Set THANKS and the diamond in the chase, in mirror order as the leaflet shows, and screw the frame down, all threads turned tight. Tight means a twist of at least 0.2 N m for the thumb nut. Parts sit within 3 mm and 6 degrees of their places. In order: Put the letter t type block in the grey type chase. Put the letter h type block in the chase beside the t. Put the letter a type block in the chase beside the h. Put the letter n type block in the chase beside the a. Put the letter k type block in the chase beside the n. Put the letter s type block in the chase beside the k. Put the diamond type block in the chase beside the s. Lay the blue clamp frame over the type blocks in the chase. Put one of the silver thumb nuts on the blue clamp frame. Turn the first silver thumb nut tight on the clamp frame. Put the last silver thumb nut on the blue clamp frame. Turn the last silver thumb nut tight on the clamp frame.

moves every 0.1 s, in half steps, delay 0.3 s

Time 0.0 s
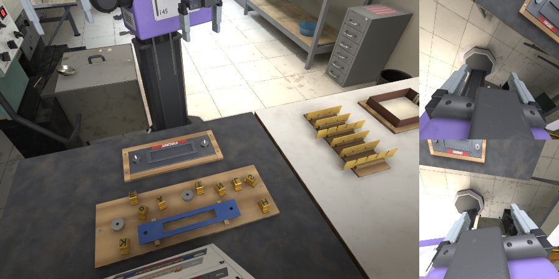C545 R419552389500600500418500443094e432489471 L492575430500600500418500443094e540513499

hold
B504500503
B515500510
B531501519
B545501528
R513504490 L511506491 B555502535
B561502539
R504500500 B563502540
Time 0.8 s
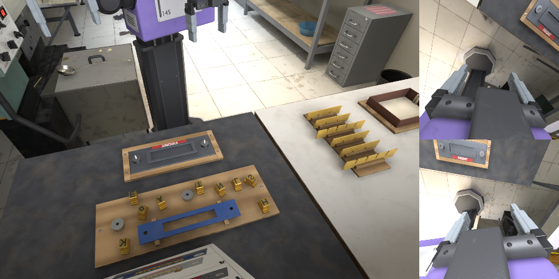C545 R431551380501600499421500439094e441489462 L502574424501600500421500439094e547513495

L500498504 B560502537
B553502534
B541501526
B527501516
R490496506 L491496505
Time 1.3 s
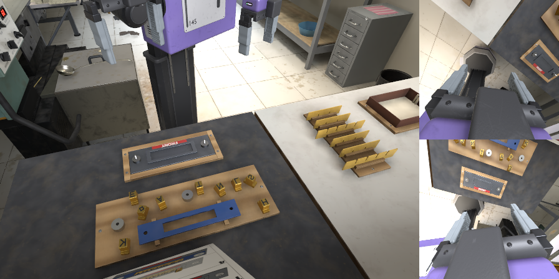C545 R471552354500600500430500429094e469489438 L536575408500600500430500429094e570513485

hold
hold
hold
hold
R507504496500498500460
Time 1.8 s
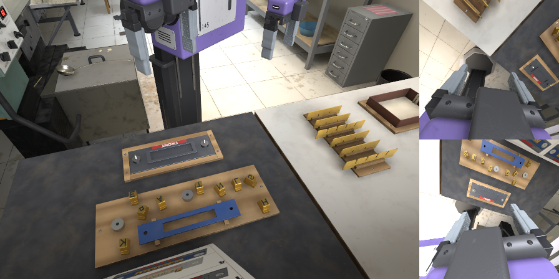C545 R479551350500600500432500427094e475489433 L542575406500600500432500427094e575513483

R504516495500492500460
R502536492500484500460
R510572482501468502475
R520604471501456502500
R527626463500446500500e513512436
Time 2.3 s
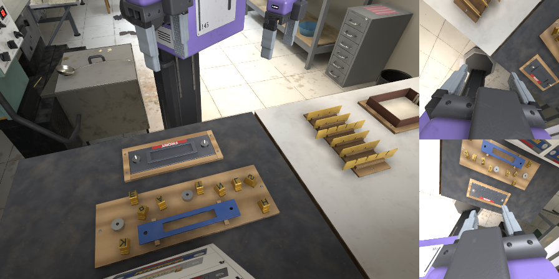C545 R480554349500600500434500425045e475489432 L543575405500600500432500427094e575513483

R527636460500440500500e514516426
R526640461499438498500e514522419
R527640463499438498500
R526642461499438498500
R526640461497438499500
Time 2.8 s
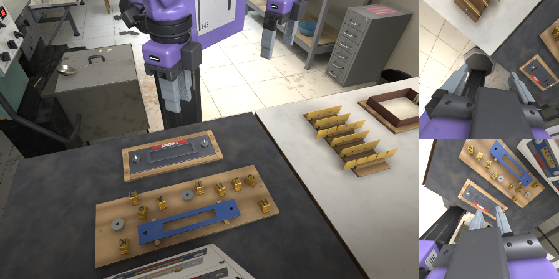C545 R484578342499600501465501406030e477491419 L543575405500600500432500427094e575513483

R526640461497438499500
R527634463497440499500e512556408
R522614468499448498500e512554420
R517588474499458498500
R512558481497472499500
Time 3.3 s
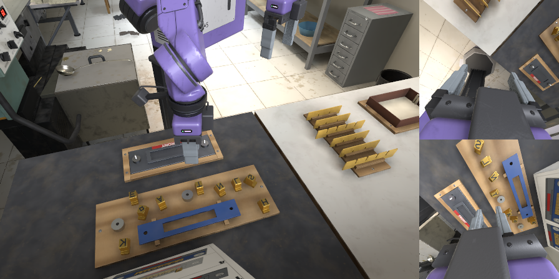C545 R489606334500600501508501400030e479500400 L543575405500600500432500427094e575513483

R506534491
R502516496
hold
hold
hold
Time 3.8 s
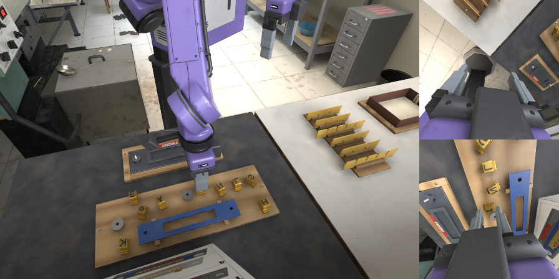C545 R492619331500600500527500404030e480506391 L543575405500600500432500427094e575513483

R498514501500498500500
R497526502
R498532504
R498528501
R500518500
R500510500500500500482
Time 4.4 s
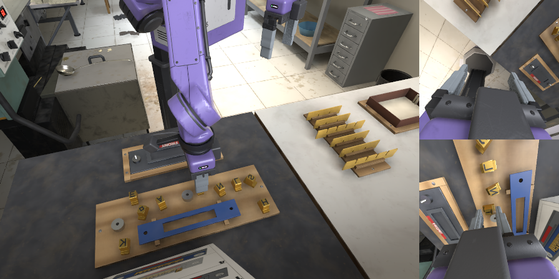C545 R491621331500600500528500404030e481508389 L543575405500600500432500427094e575513483

hold
hold
hold
R500498500500500500492
R500490500
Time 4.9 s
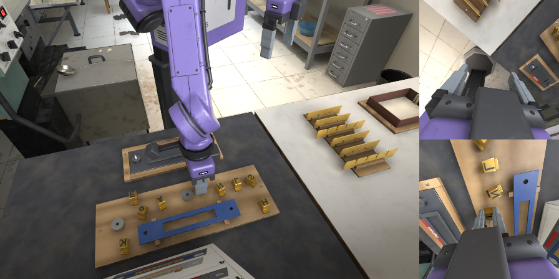C545 R491624331500600500528500404018e481509388 L543575405500600500432500427094e575513483

R500478500
R500460500
R498448504
R487450513
R470458528
R441470550e470458539
R417480571e458452547
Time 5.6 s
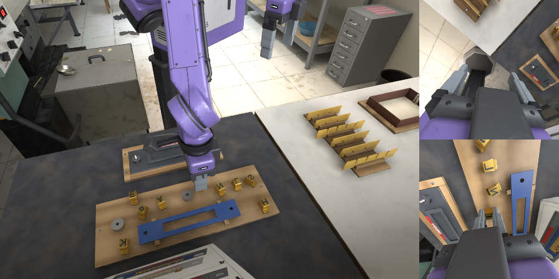C545 R491618331500600500528500404018e479505392 L543575405500600500432500427094e575513483

R399488587e448450550
R389496595500498500500e443454549
R389504595e443460544
R397512588e446470535
R424518567
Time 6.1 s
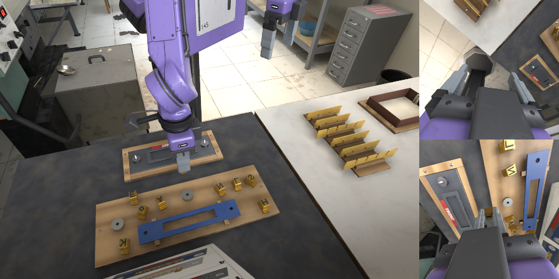C545 R478613343500600500528500404018e470496401 L543575405500600500432500427094e575513483

R452522543
R477528521
R489532509 L500500500
R497530502
R498522501
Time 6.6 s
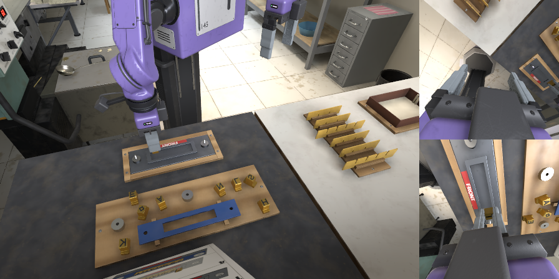C545 R461616357500600500529500404018e463492405 L543575405500600500432500427094e575513483

hold
hold
hold
hold
R499504498
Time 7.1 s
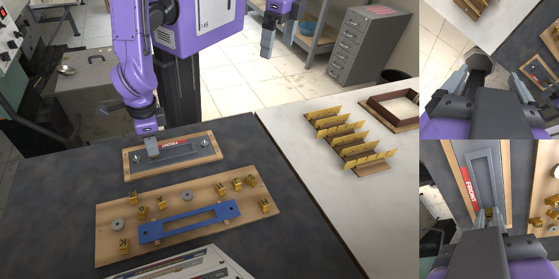C545 R460621358500600500529500404018e462494401 L543575405500600500432500427094e575512483

R499506498
R499510498
R500512500
R498512501
R497510499
R497508499
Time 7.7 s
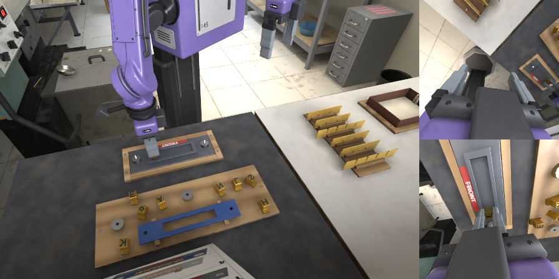C545 R460622358500600500529500404018e462494399 L543575405500600500432500427094e575512483

R500504500500500500510
R500502500500500500509
hold
hold
hold
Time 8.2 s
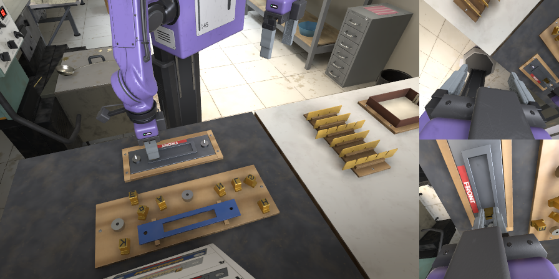C545 R460624358500600500529500404028e462495398 L543575405500600500432500427094e575512483

hold
R500484500
R503468501
R518456491
R540458481
R576466459500498500500e547504511
R607476442e563518497 L502500499
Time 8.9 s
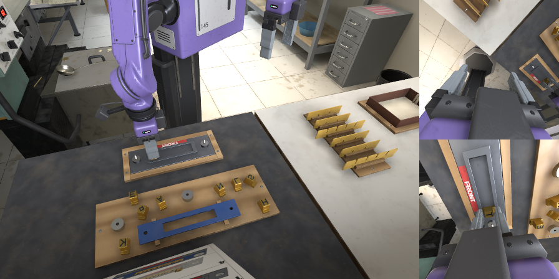C545 R460620357500600500529500404027e462494401 L542575405500600500432500427094e575512483

R632484429502496499500e574530483
R644490425e573540474
R648494424
R650498423499498498500
R652500422499496498500
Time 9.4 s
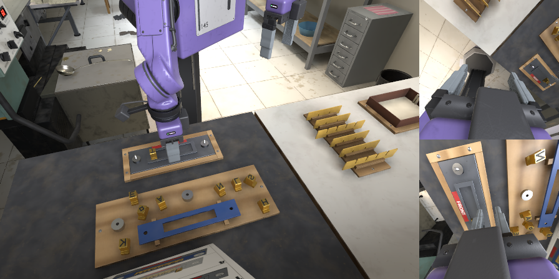C545 R481615346500600500531500405027e474497401 L543575405500600500432500427094e575512483

R652504422
R649508421499496498500
R644512425e561592454
R624514434499498498500e552590459
R599516447499498498503
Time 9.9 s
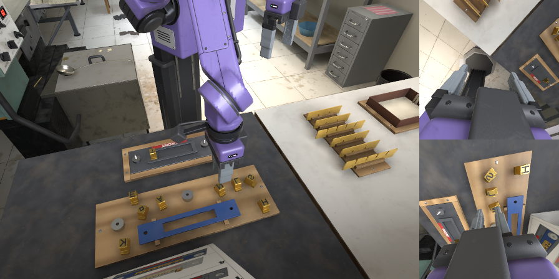C545 R511615330499600501533501405027e487510393 L543575405500600500432500427094e575512483

R564516466
R534514479
R513510490
hold
hold
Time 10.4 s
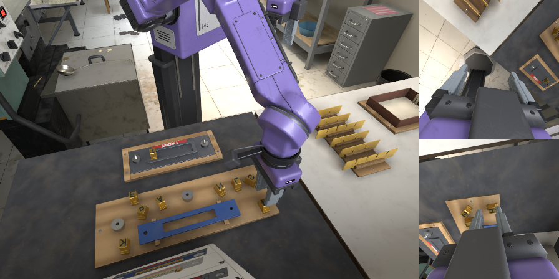C545 R530618320500600501534501406030e495525386 L543575405500600500432500427094e575512483

hold
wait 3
R497498499
hold
R497498499
hold
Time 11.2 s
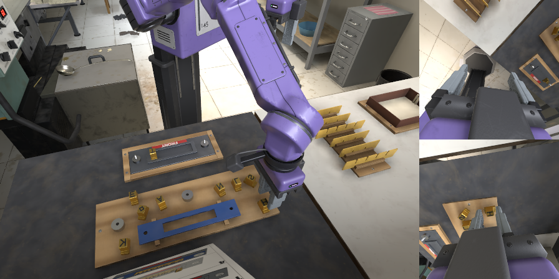C545 R530619320500600500534500406030e495526386 L543575405500600500432500427094e575512483

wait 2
R500514500
R501528502
R501534502
R501530502
R500520500
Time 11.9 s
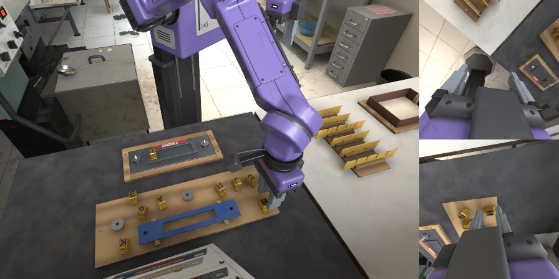C545 R530619319500600500534500406030e495526385 L543575405500600500432500427094e575512483

R500510500500500500482
hold
hold
hold
R501498502500500500492
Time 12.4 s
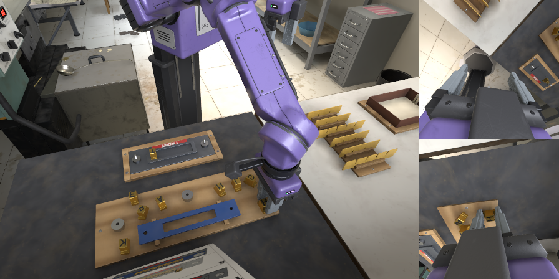C545 R530624319500600500534500406018e496528384 L543575405500600500432500427094e575512483

R501490502
R500478500
R500460500
R497448502
R483450510
R461460524
R425474546e473426540
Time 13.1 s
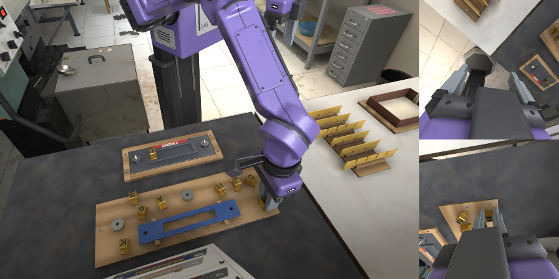C545 R530621320500600500534500406018e495526385 L543575405500600500432500427094e575512483

R393480567500502500500e463412551
R368486583e453406557
R356488590501504502500
R351494593
R351498593501504502500
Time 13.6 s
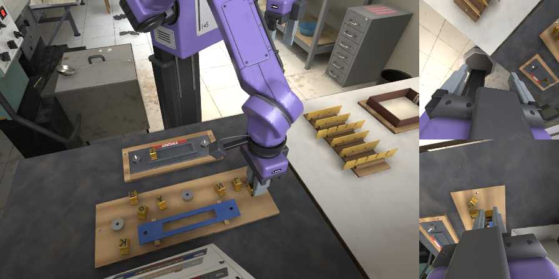C545 R518614327501600500533499406018e489511393 L543575405500600500432500427094e575513483

R351502593501504502500e430440547
R352504592501504502500e431448544
R357510592e434458538
R369514584501504502500e436468529
R401516565e451480516
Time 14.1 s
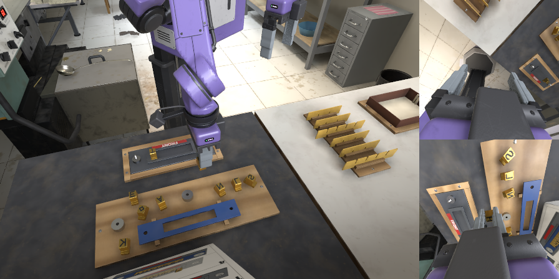C545 R488613345501600499531499405018e475496403 L543575405500600500432500427094e575513483

R436518541e472492503
R469526519e489504486
R487532506e498512473
R496530500e501514474
R497520499e500510481
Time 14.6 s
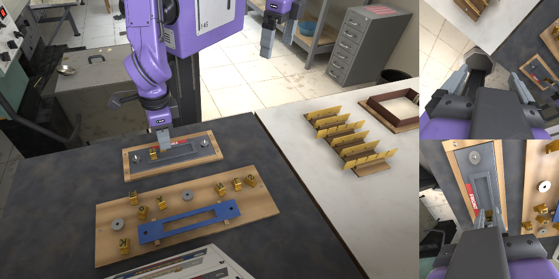C545 R467616359500600500529500404018e465492406 L542575405500600500432500427094e575512483

R498510501e501506490
hold
R501500502
hold
hold
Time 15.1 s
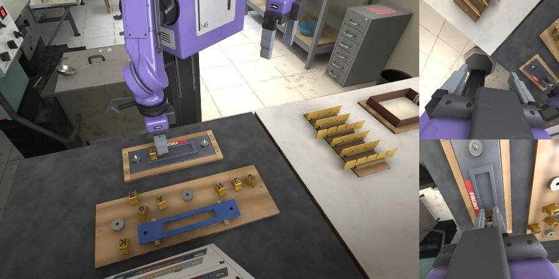C545 R466621359500600500529500404018e466494403 L543575405500600500432500427094e575512483

hold
R500502500
R498506501
R497510499
R497512499
R499512498
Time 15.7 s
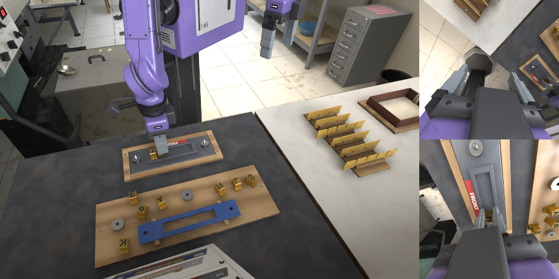C545 R466621360500600500529500404018e466494402 L543575405500600500432500427094e575512483

R497510499
R497508499
hold
R500504500500500500510
R500502500500500500509
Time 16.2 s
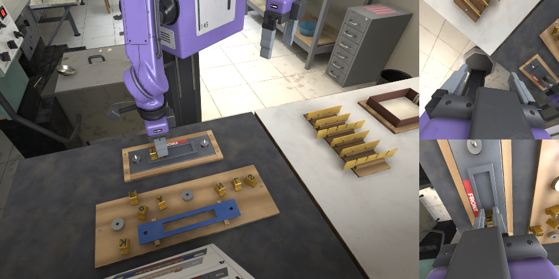C545 R465623359500600500529500404018e465495400 L543575405500600500432500427094e575512483

hold
hold
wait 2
R500482500
R501466497
R503454482500496500500
